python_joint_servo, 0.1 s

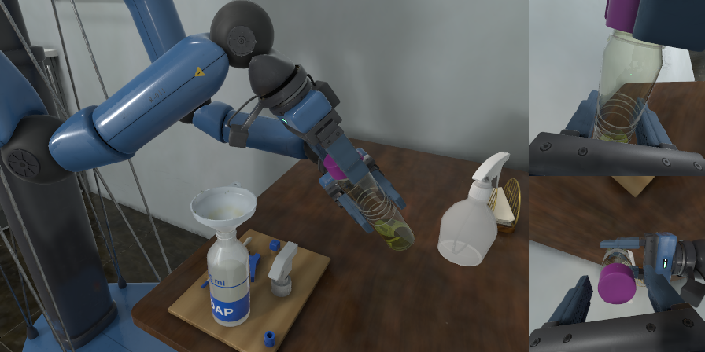R joints -29 23 102 4 -86 -18, 596 85 225, 51 36 -78, -71 69 -14, 73. L joints 7 11 75 87 -51 51, 658 109 146, 71 -70 -8, -59 -52 -62, 50. Torso joints 645. Base. Camera 721 -364 444, -44 77 -47, 87 49 0
right.servo_j([-0.501, 0.401, 1.775, 0.074, -1.502, -0.321])
right.gripper.move(0.073)
left.servo_j([0.118, 0.199, 1.312, 1.515, -0.896, 0.885])
left.gripper.move(0.050)
torso.move(0.645)
base.move(0.000, 0.000, 0.000)

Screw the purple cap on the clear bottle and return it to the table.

right.servo_j([-0.499, 0.398, 1.778, 0.078, -1.496, -0.758])
left.servo_j([0.118, 0.198, 1.313, 1.515, -0.896, 0.885])
left.gripper.move(0.042)
